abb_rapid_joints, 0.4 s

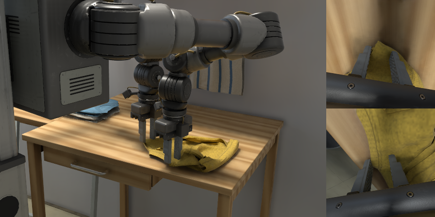R joints 88 28 -117 131 -69 -19 -73, 358 -203 26, 0 0 -100, 99 -13 0, 30. L joints 88 -10 -111 89 -69 -1 91, 430 -50 27, -1 0 -100, 99 -13 -1, 34. Torso joints 695. Base. Camera -528 -834 524, 76 57 -31, 61 -79 3
T_ROB_R: MoveAbsJ [88.1,28.2,-116.7,130.8,-69.4,-18.9,-73.0], vmax, fine, tool0;
T_ROB_R: g_MoveTo 30.0;
T_ROB_L: MoveAbsJ [88.1,-9.6,-111.4,89.2,-68.8,-1.2,91.3], vmax, fine, tool0;
T_ROB_L: g_MoveTo 33.9;
Set_torso [695.2];
Set_base [0.0,0.0,0.0];

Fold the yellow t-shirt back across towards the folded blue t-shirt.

T_ROB_R: MoveAbsJ [86.2,29.2,-117.1,128.3,-68.4,-20.0,-76.5], vmax, fine, tool0;
T_ROB_L: MoveAbsJ [86.6,-10.0,-112.4,87.1,-68.0,-1.8,89.9], vmax, fine, tool0;
Set_base [0.1,0.0,0.0];
